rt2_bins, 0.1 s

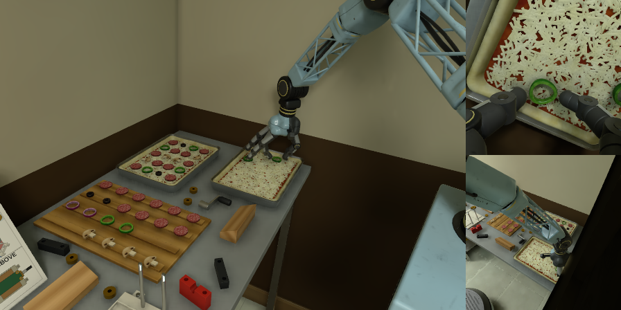R 710 -479 929, 9 -6 -99, 74 68 3, 39, tips 0 -33 176, 30 114 165, 0 30 178, -30 114 165. Camera 175 573 1515, 51 -72 -46, -79 -61 8

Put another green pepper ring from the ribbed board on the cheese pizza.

0 128 128 133 128 128 128 186 128 128 128 128 129 127 128 128 128 128 129 127
